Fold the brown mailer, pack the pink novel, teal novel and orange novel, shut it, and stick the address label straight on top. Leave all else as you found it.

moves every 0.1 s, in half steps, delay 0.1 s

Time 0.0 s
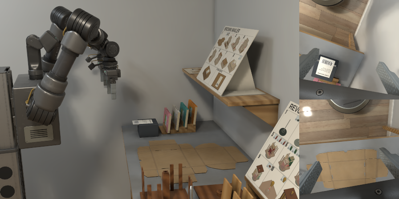C513 R453597681500600500475500597110e437513617 L433601783500600500475500597110e394508732

hold
R500498500 L500496500
R500490500e500490500 L500490500e500490500
R500478500e500478500 L500480500e500478500
R500468500e502466499 L500468500e502466499
R500460500e500460500 L500460500e500458500
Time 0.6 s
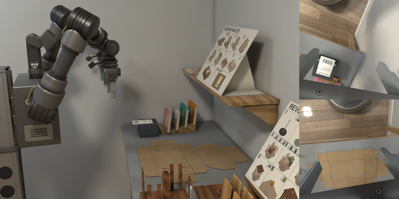C513 R454595681500600500475500597110e437511617 L433599784500600500475500597110e394506732

R500452500e497454499 L500450500e497454499
R500444500e493452499 L499444498e493452499
R497446499e495452498 L498446501e495454498
R497454499e500456500 L498454501e500456500
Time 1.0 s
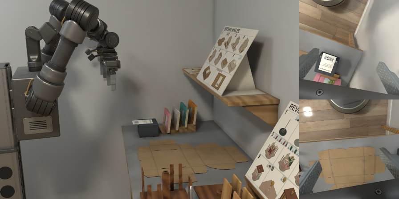C513 R454585681500600500475500597110e436502617 L433589783500600500475500597110e393497732

R500456500e502456499 L500456500e502456499
R503456501e500456500 L502456499e500456500
R500458500e500456500 L500458500e500456500
R500456500e500456500 L498456501e500456500
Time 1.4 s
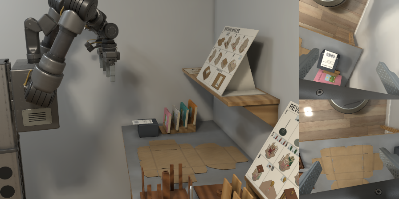C513 R454576681500600500475500597110e436493617 L433580783500600500475500597110e393488732

R498456501e502456499 L498458501e503456501
R500456500e500456500 L500456500e500456500
R500454500e500456500 L500454500e500456500
R500456500e500456500 L500456500e500456500
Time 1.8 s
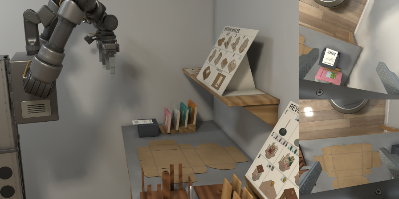C513 R453567681500600500475500597110e436484617 L433571784500600500475500597110e393479732

R500456500e500456500 L500458500e500456500
R499458498e500456500 L499458498e500456500
R500456500e500456500 L500456500e500456500
R500458500e502456499 L500456500e502456499
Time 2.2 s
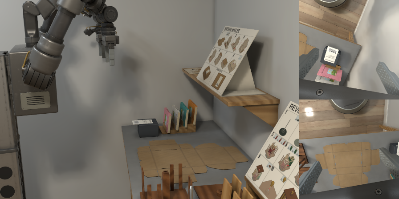C513 R453557681500600500475500597110e436472617 L433561783500600500475500597110e393468732

R500456500e502456499 L500456500e502456499
R500454500e500456500 L500456500e500456500
R500456500e500456500 L500456500e500456500
R500458500e500456500 L500456500e500456500
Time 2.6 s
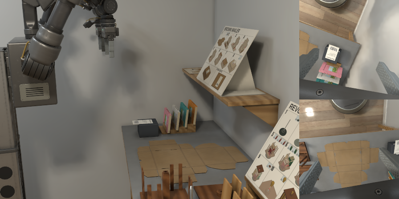C513 R454549681500600500475500597110e436466617 L433553784500600500475500597110e393461732

R500462500e503458501 L500460500e503456501
R500468500e507460501 L500468500e507458501
R499478498e505472502 L500480500e505470502
R500490500 L500490500
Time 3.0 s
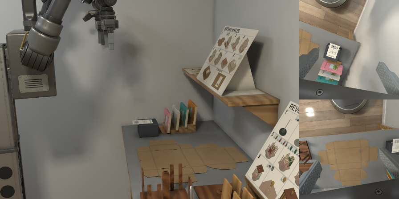C513 R453541681500600500475500597110e437456617 L433545784500600500475500597110e394451732

hold
hold
hold
hold
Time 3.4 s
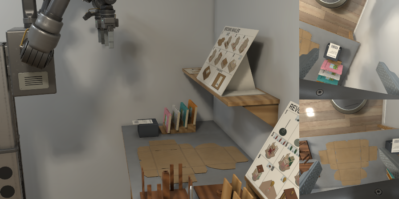C513 R454540681500600500475500597110e437456617 L433544784500600500475500597110e394451732

hold
B500500495
B500500487
B500500476
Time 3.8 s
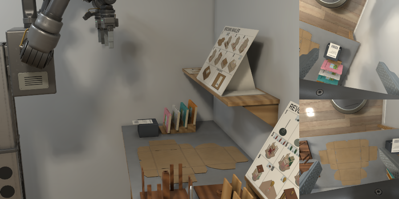C513 R454540680500600500476500597110e437456616 L434544783500600500476500597110e394451732

R500500496 B500500466
L502498495 B500500457
B500500449
B500500441
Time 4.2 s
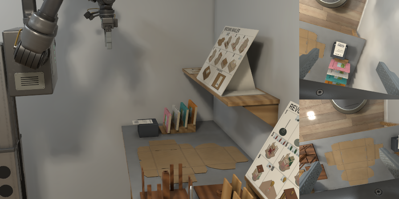C513 R453540671500600500485500599110e431456609 L444544775500600500485500599110e399451728

R499498498 L502500499 B500500433
B500500429
B500500426
B500500423
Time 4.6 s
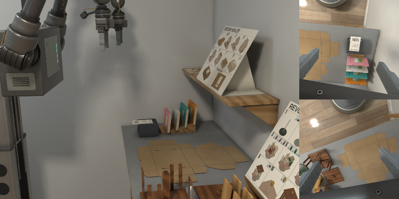C513 R451540652500600500505500600110e416455595 L462544756500600500505500600110e409451719

B500500420
B500500421
B500500422
B500500426
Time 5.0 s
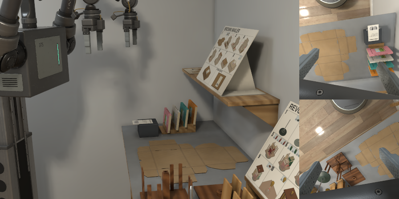C513 R442540630500600500529500596110e395455584 L478544728500600500528500596110e418451705

B500500428
L498500501 B500500434
B500500441
B500500449
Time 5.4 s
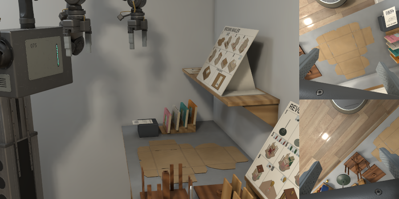C513 R430540612500600500549500587110e374455578 L486544701500600500549500587110e422451691

B500500456
L500500504 B500500465
R501500502 B500500476
R502500504 B500500486
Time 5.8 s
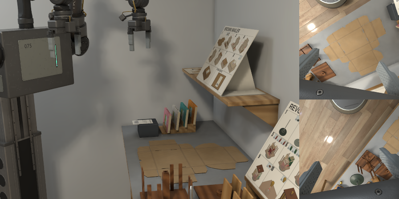C513 R420540602500600500561500579110e359455576 L488544682500600500561500579110e424451681

L502500504 B502500494
B509500500
B521500501
B535500500
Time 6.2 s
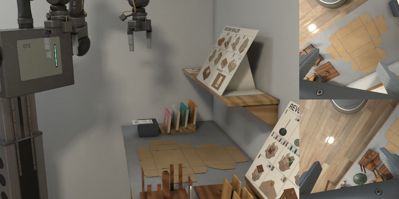C513 R419540601500600500562500578110e359455575 L489544679500600500562500578110e425451679

B546500500
B555500500
B559500500
L502500499 B560500500
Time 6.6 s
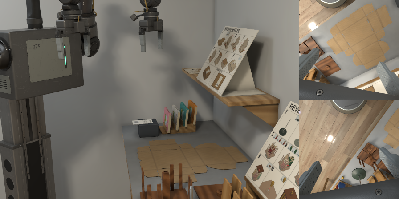C513 R437540587500600500562500578110e379455560 L507544665500600500562500578110e445451663

B559500500
B554500500
B546500500
B536500500
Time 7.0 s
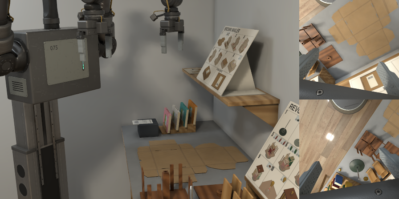C513 R455540573500600500562500578110e394455548 L525544651500600500562500578110e460451652

B522500500
hold
B501500505
B499500513
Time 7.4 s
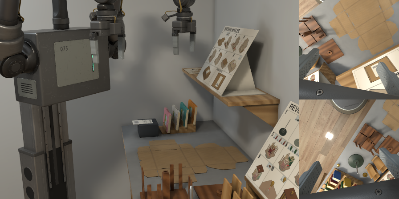C513 R465541565499600500562500578110e402456541 L534545643499600501562500578110e468451645

B500500524
R508502498 B500500534
L510504497 B500500542
L505502502 B500500550
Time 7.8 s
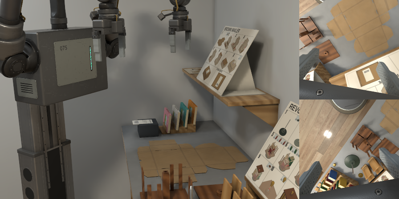C513 R467540571500600500557500582110e409455541 L532544653500600500557500582110e468451649

B500500558
B500500564
R496498505 L496498505 B500500569
B500500573
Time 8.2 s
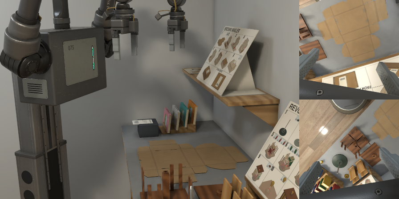C513 R479540583500600500542500591110e426456544 L528544676500600500542500591110e465451661

L502502499 B500500576
R502500499 B500500580
B500500580
B500500579
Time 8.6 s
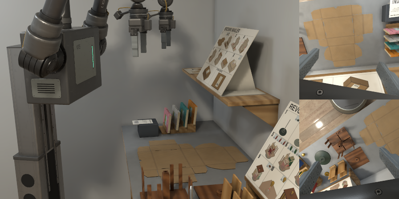C513 R491540603500600500520500598110e448456553 L517544704500600500520500598110e459451675

B500500578
B500500574
B500500571
B500500565
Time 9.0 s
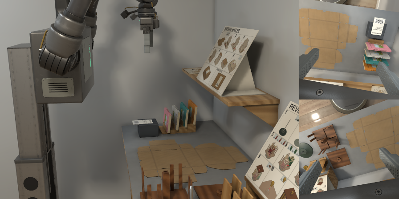C513 R497540628500600500493500600110e471455570 L496544733500600500493500600110e446451690

B500500559
B500500552
B500500545
B500500536
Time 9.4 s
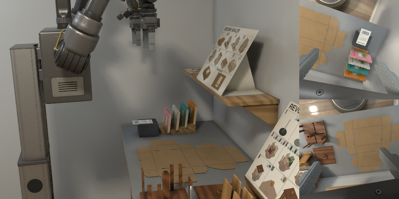C513 R498540645500600500476500597110e481455582 L478544748500600500476500597110e438451697

L503498496 B500500526
B500500517
R502500495 L503500496
hold
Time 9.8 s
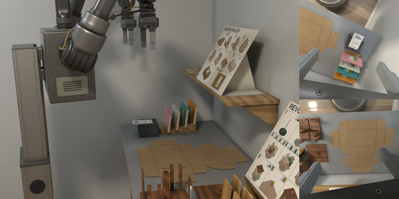C513 R497540652500600500470500595110e485455587 L471544753500600500470500595110e435451699

hold
hold
R498500501
hold
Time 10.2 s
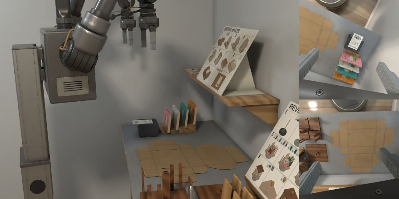C513 R498540651500600500469500595110e485455586 L471544752500600500469500595110e435451699

hold
hold
hold
hold
R503502501500504500500
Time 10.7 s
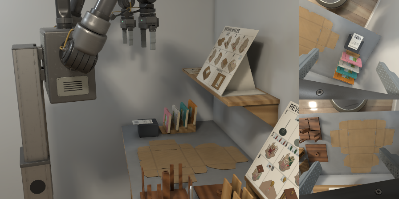C513 R497540651500600500469500595110e485455586 L471544752500600500469500595110e435451699

R507508505502510499500
R512514510503518501500
R518520513503526501500
R524528517504534500500
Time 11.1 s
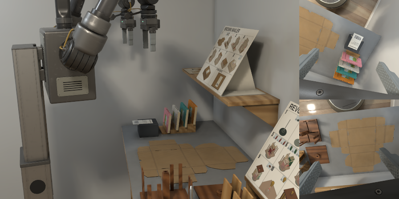C513 R499542652500600501478499598110e486457587 L471544753500600500469500595110e435451699

R531536520504542500500
R534542523504550500500e548536518
R538548526505558502500e555542519
R539558527507564501500e557548520
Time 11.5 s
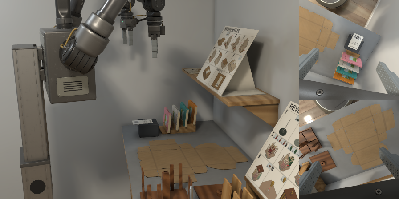C513 R505550657500600504509496599110e494462590 L471544752500600500469500595110e435451699

R543564527507570501500e558554522
R543572527506574504500
R542578526506578504500
R541584524506584504500e559574524
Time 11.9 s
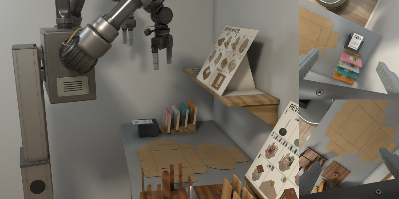C513 R514563662501600508556493582110e506473595 L471544752500600500469500595110e435451699

R540592522506588504500e561584523
R539596518506590504500e556586521
R534600514506590504500e549588522
R528604510505592504500e546594519
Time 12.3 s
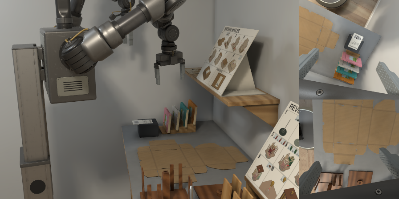C513 R522582667504599510594493534110e517489600 L471544753500600500469500595110e435451699

R523606506505590504500e541600519
R518606504505590504500e535600516
R513606500504588503500e530598514
R509602495503584501500e522596513
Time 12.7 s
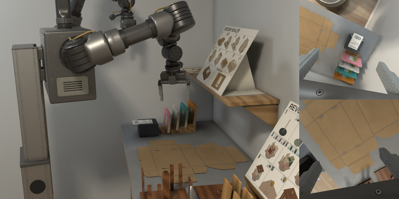C513 R526604668506599510596497471110e526508604 L471544753500600500469500595110e435451699

R503598492503580501500e517594511
R497592490503576501500e513592507
R492586488504570500500
R491580487502564499500
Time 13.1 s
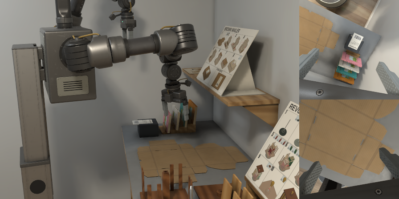C513 R527623666510599507566499425110e529528607 L471544753500600500469500595110e435451699

R489572488502558499500
R489564488502552499500e498566501
R488556486502544499500
R489546488502536499500
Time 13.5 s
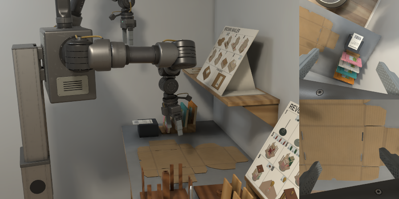C513 R525638664512599504531500405110e530542608 L471544753500600500469500595110e435451699

R490538489501530497500
R492526493501522497500
R494518496500514500500
hold
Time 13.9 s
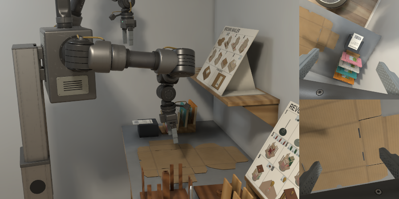C513 R523645662514599502512500401110e529550608 L471544752500600500469500595110e435451699

hold
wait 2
L501502502
L504508507502500499500
L507518514503502496500
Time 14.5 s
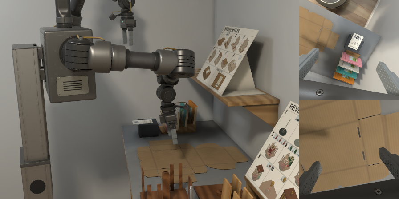C513 R523645662513599502511500401110e529551608 L471544753500600500469500595110e435451699

L509528522503502496500e529516508
L513536529504502495500e541522510
R500500500 L515542537508502494500e549526513
L514550545510504493500e556530517
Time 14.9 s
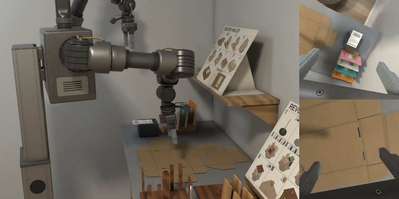C513 R523645662513599502511500401110e529551608 L473551758503600503471498596110e443455702

L513556552512506492500e564538519
L510562560516506492500e570546523
L507566566519506493500e574554523
L503568572523508493500e579564523
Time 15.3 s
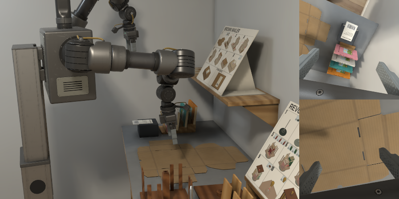C513 R523645662513599502511500401110e529551608 L476561767508599510474492596110e453461705

L499566577526510494500e580574524
L493562582531514495500e581582522
L487556585535516498500e578592521
L481550586540518500500e575602520
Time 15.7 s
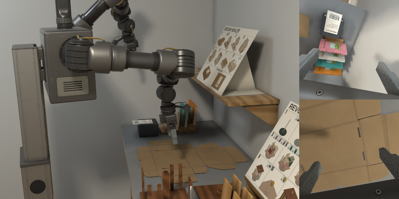C513 R523645662513599502511500401110e529551608 L475574782513596526480477595110e469475711

L479542587544520502500e570612518
L480532584546524506500e563620517
L480522580548528507500e558628513
L483512572550532510500e548632511
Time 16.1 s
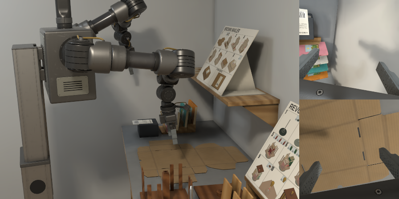C513 R523646662513599502511500401110e529551608 L472583800517585550494451587110e483497715

L487502563551534512500e539634507
L495494552552536514500e529634503
L503486541553538516500e521634498
L509482527551540517500e509634495
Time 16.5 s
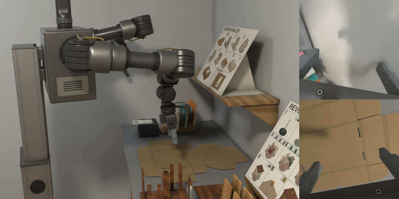C513 R523645662513599502511500401110e529551608 L469584813525566571517425564110e491523717

L518480513549542517500e499630494
L524482503548542518500e491626491
L529484492545542518500e486618489
L533486481539542516500e482610491
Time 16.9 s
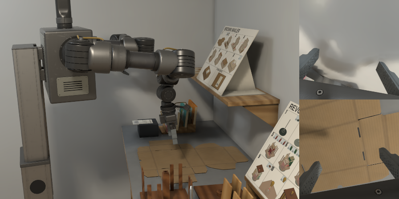C513 R523646662513599502511500401110e529551608 L472581817540544581541413527110e492549716

L535488471537540515500e472600490
L534492465533538512500e474592489
L532496461531536511500e473580487
L529498460527534509500e472568490
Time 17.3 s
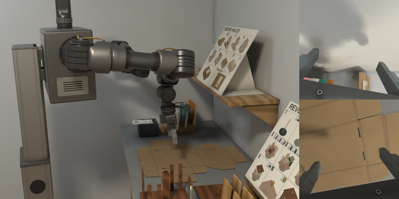C513 R523646662513599501511500401110e529551608 L480578811560527575554417487110e486573713

L524500463522530507500e473558491
L519502468519524506500e477548494
L515502472513518504500e481536494
L511500478511514503500e487526496
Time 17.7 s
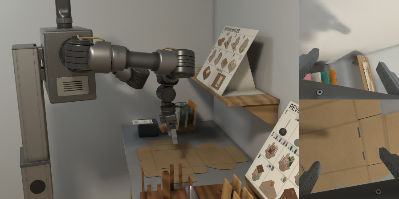C513 R523645662513599502511500401110e529551608 L485579804571521567554423467110e483581711

L507500487505510502500e492516497
L504500494e496508500
Le498504501
hold
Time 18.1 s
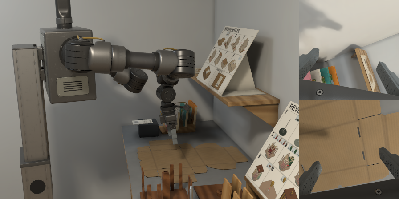C513 R523646662513599502511500401110e529551608 L486579801576519563552425459110e481585710

hold
hold
L497496504504500503500
L491486513511500508500
L485476523520500512500e488518524
